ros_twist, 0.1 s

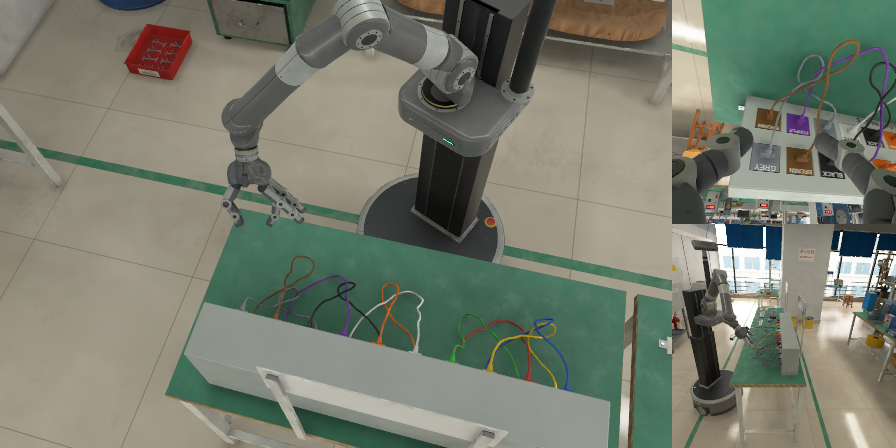R 648 -189 1058, 42 35 -84, -62 78 2, 59, tips 0 -42 176, 30 124 157, 0 40 178, -30 124 157. Base. Camera 1091 554 2471, -35 -35 -87, -64 77 -5

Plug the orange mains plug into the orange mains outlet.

finished: true
